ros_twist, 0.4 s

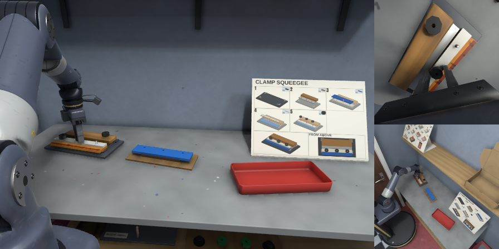R 634 185 55, 0 0 -100, -75 -66 1, 36. Base. Camera -174 -291 458, 92 7 -38, 8 -100 1

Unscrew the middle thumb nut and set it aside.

twist: {linear: {x: 0.000, y: 0.000, z: 0.000}, angular: {x: 0.00, y: -0.01, z: -2.23}}
gripper: {position: 0.036}
cmd_vel: {linear: {x: 0.000, y: 0.000}, angular: {z: 0.000}}
